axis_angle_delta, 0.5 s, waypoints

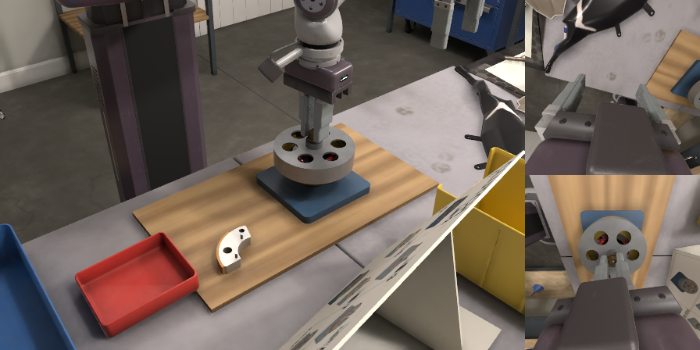R 437 57 123, 0 0 -100, 97 23 0, 16. L 403 400 193, 1 1 -100, 18 -98 -1, 94. Base. Camera 1022 -412 596, -68 42 -60, 54 84 -2

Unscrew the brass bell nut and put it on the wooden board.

right position: 0.1 0.0 0.0; rotation: 0.00 -0.01 1.00 62.0; gripper: 0.0
left position: 0.0 0.0 0.0
base: 0.0 0.0 0.0
